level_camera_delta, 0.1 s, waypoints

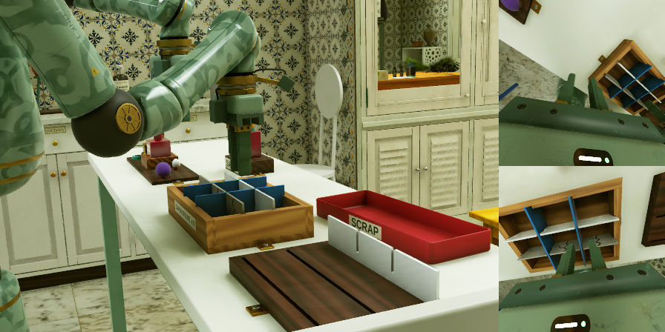R -24 195 1004, 0 100 0, 37 0 -93, 26. L -149 129 1232, 0 100 -1, 71 0 -70, 26. Base. Camera 311, -1 19 98, 100 5 0

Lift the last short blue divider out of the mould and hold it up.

R501510504500499500506 L500500501500501500500 B500500500
